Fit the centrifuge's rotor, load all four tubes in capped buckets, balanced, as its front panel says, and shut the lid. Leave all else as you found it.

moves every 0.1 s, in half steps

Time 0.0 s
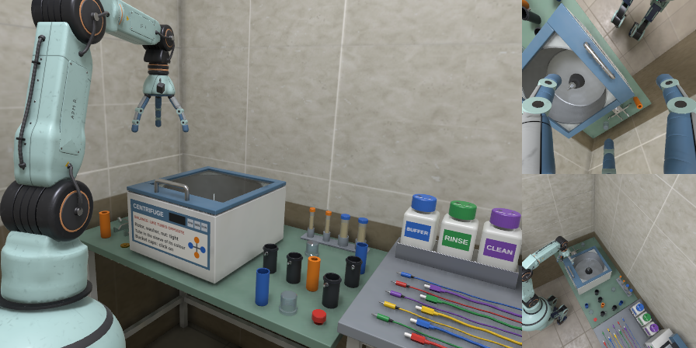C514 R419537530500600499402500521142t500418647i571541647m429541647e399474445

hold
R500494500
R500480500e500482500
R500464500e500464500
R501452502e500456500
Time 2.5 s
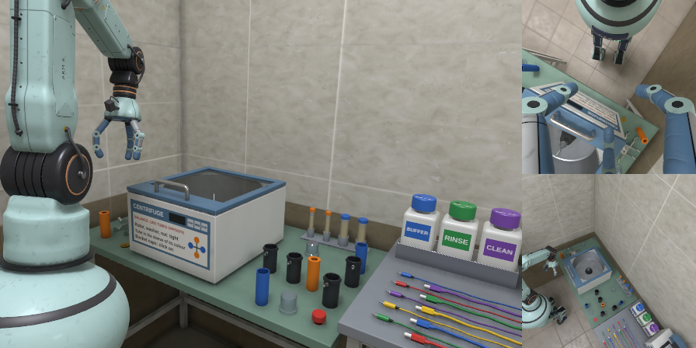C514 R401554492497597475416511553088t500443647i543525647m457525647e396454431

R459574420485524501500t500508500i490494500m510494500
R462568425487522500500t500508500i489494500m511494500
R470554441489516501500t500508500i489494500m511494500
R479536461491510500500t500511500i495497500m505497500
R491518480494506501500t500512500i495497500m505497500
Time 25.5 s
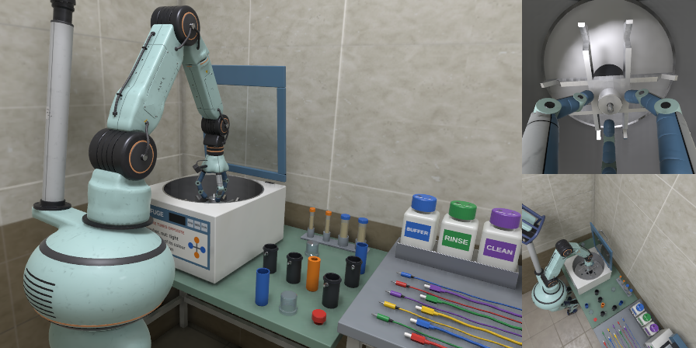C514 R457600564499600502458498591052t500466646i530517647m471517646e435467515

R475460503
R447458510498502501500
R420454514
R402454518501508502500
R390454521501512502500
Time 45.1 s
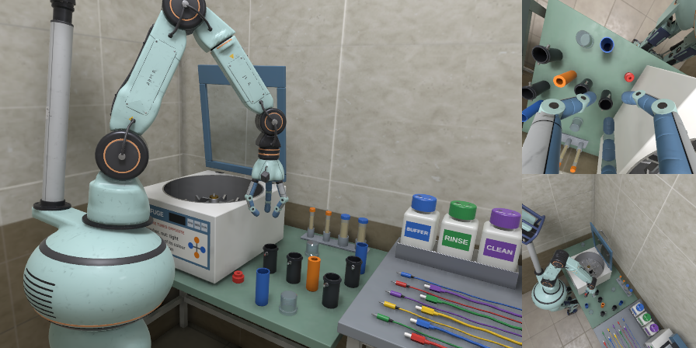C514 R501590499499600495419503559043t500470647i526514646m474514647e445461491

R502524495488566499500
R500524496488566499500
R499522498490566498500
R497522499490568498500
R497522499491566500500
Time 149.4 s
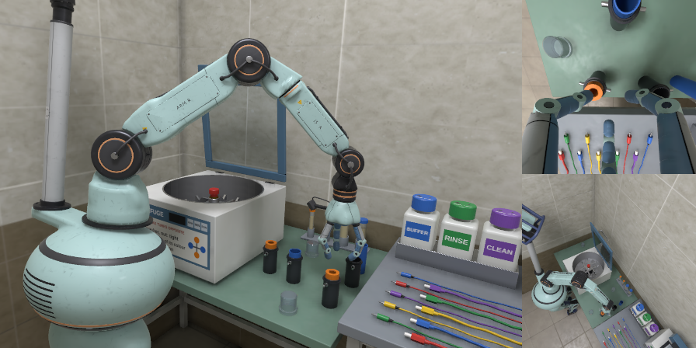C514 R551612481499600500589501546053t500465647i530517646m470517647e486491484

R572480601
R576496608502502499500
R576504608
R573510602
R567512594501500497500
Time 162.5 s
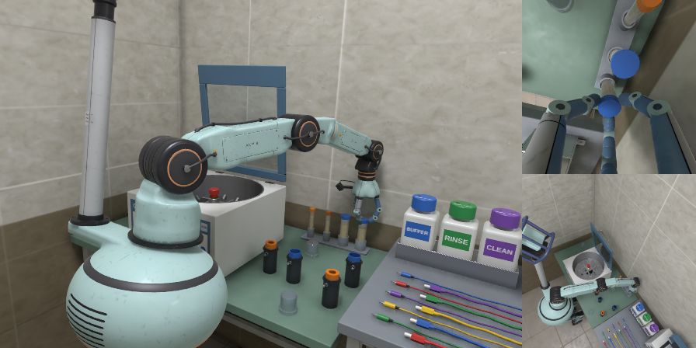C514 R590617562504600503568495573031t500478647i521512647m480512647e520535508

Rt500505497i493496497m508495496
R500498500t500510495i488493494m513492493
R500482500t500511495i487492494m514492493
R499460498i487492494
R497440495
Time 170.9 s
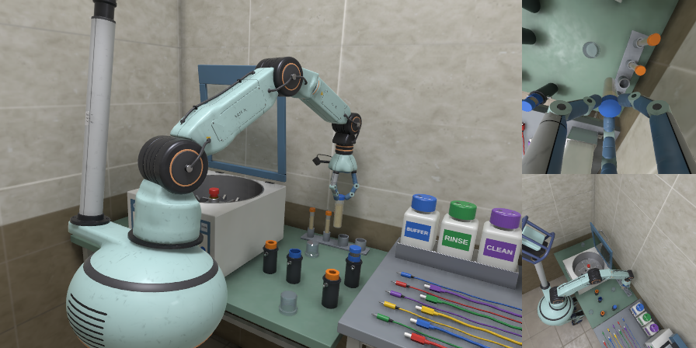C514 R564594556500600501569499573028t500480646i520512646m480512646e506498504

R419472405
R419482404
R419490404
R419494404
R420496403
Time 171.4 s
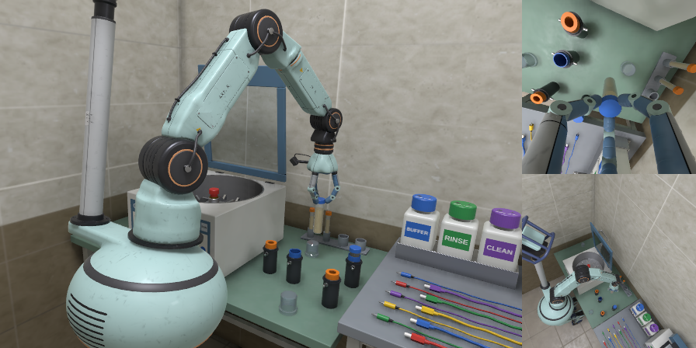C514 R542590529500600501569499573028t500480646i520512646m480512646e490473489

R422498402
R427500407
R432502413
R449504436
R469506457
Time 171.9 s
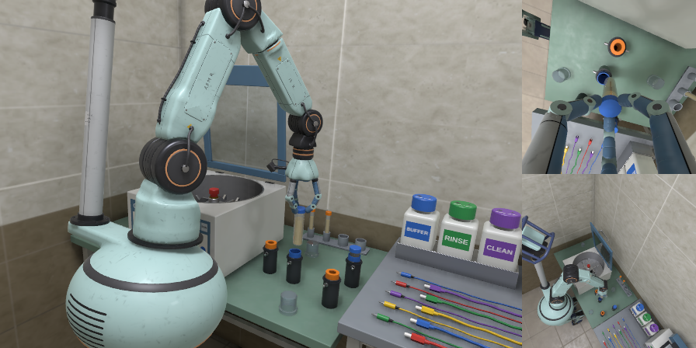C514 R525590507500600501569499573028t500480646i520512646m480512646e477462476

R486504480t500509496i490493495m511492495
R497502493t500507497i492495496m509494496
hold
R500500500
hold
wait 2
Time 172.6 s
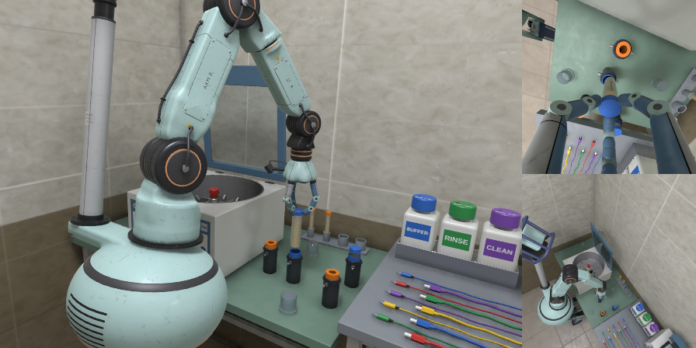C514 R524591505499600501569500573029t500479647i520512646m480512646e476461475

R498506496
R499512494497500499500
R500520496
R500532500
R500558500
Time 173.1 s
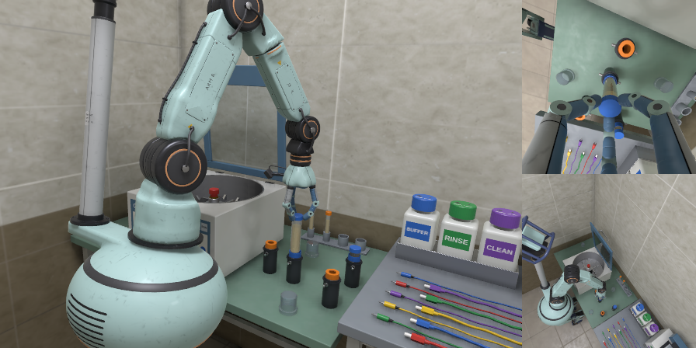C514 R524594504500600499569501573029t500479647i520512646m480512646e479463477

R501580502
R501586502t500508497i491494496m510494496
R500578500t500509496i489493495m511493495
R499552498t500510495i488493494m513492494
R499526498t500511495i487492494
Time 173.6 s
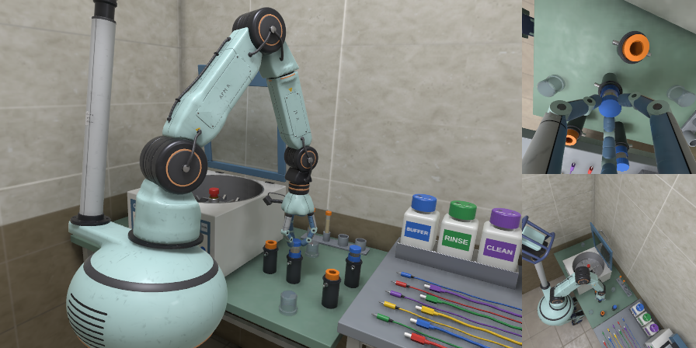C514 R524615504500600499569501573029t500480646i520512646m480512646e492473486

Rt500509496i489494495m511493495
Rt500507497i491495496m509494496
hold
R500500500
Rt500506498i494496497m507496497
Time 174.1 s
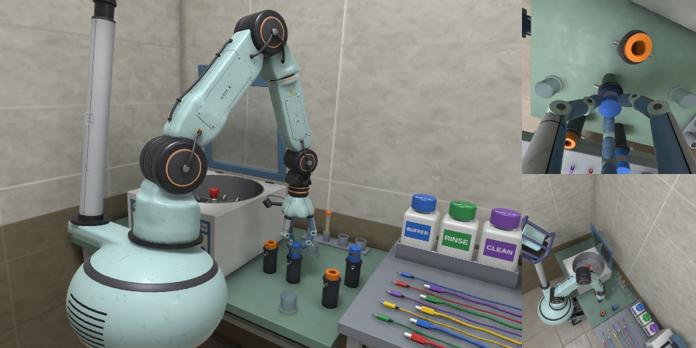C514 R524617504500600500569500573029t500479646i520512646m480512646e493474487

R501500502500498500500t500502499i498499499m502499499
Rt500499500i501501500m499501500
Rt500497500i502502500m497501500
R500496500t500495500i504502500m496502500
R500476500500502500500t500482500i514508500m487508500
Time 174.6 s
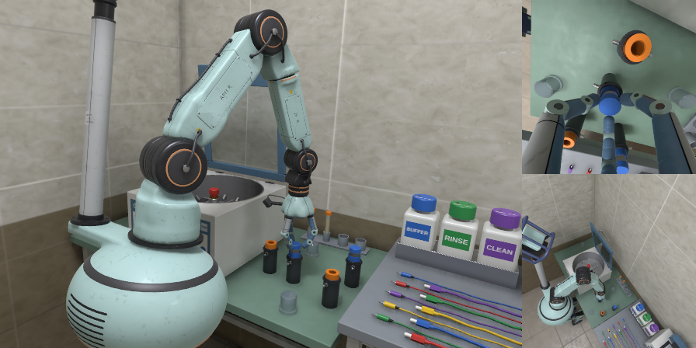C514 R524616504500600500568500573035t500476646i522514646m477513647e493474487

R503458505t500485500i511506501m489506500
R513452532500502500500
R527458562500504500500
R542488588500510500500
R548526601500512500500
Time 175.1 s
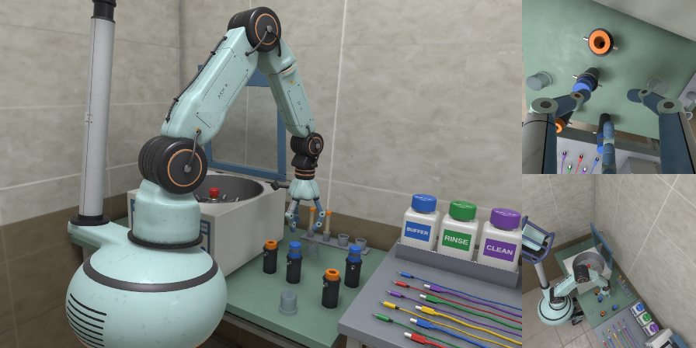C514 R531608519500600499572501569061t500461646i533519647m466519647e489472488

R550552605500514500500
R549566603502516499500
R547570597502514499500
R541566587502508499500
R532556567504504498500
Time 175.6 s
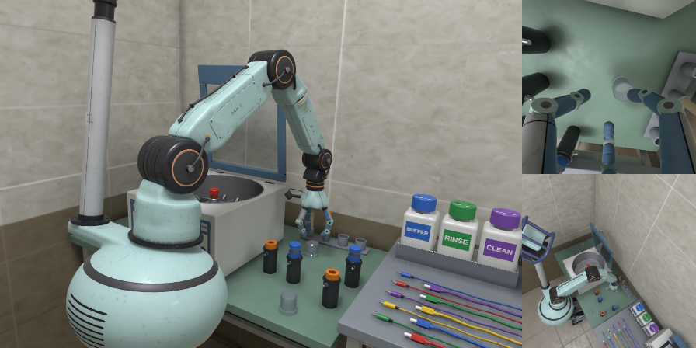C514 R542623543500600498579501561061t500461646i533519647m466519647e501494505

R520540542
R509522520
hold
hold
hold
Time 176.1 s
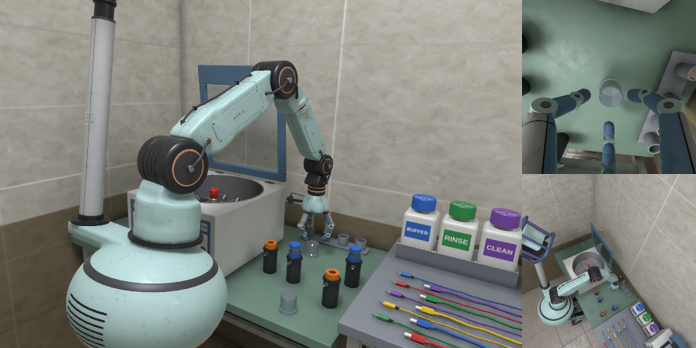C514 R544629549500600500579500561061t500461646i533519647m466519647e503500509

hold
R502520504t500505500i495497500m504498500
R503540505500502500500
R501554506t500505500m504498500
R500556504t500505500i495497500m504498500
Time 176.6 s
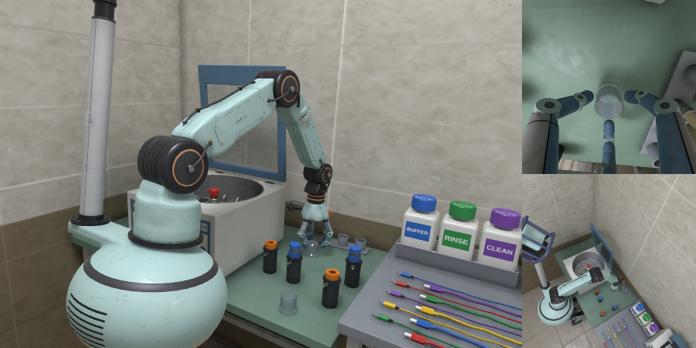C514 R544636550500600500580500560052t500466646i529517647m470517647e505506511

R502544504t500505500i495497500m504498500
R500526500t500505500i495497500m504498500
R500510500t500505500i495497500m504497500
R500504500t500504500i495497500m504497500
Rt500499500i500499500m504497500
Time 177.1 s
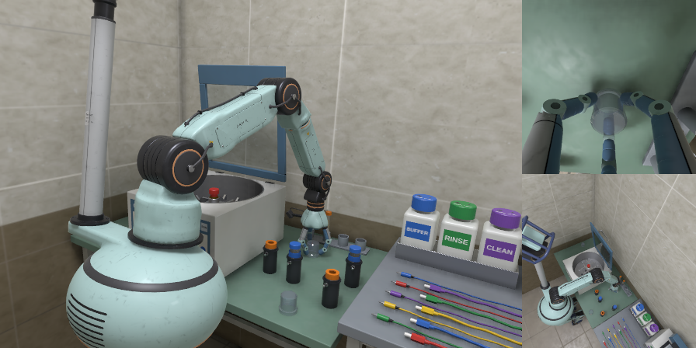C514 R544643550500600500580500560040t500472647i523514647m474514647e507511513

Rt500505498i493495497m507496497
Rt500516493i480488489m520489490
Rt500526488i470483481m529484483
Rt500520491i475486486m523487488
Rt500519492
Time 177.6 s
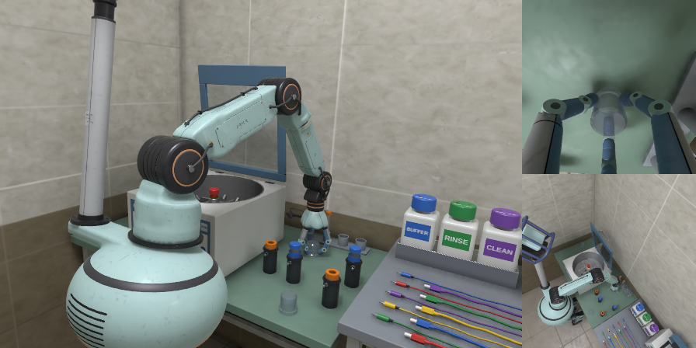C514 R544643550500600500580500560036t500474646i522513646m476513646e507511513

R500496500i476486487
R502480499
R502460495
R509438478
R520422457
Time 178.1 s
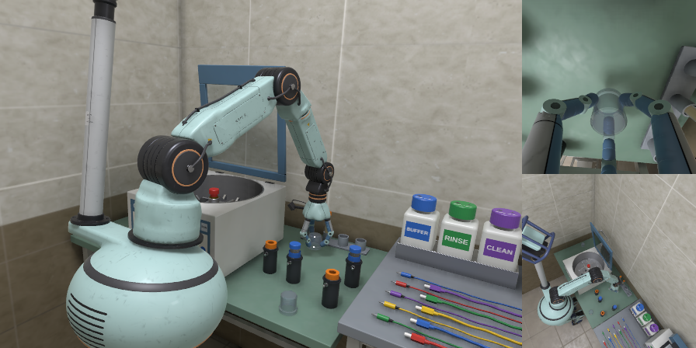C514 R546633547501600500580499560036t500474646i522513646m476513646e505504510

R529418440t500520492i475485486m524486487
R535418426t500521490i473484484m526485485
R537426420499498503500t500524489i470482482m529483483
R540432417t500526487i468481478m532482480
R545446408
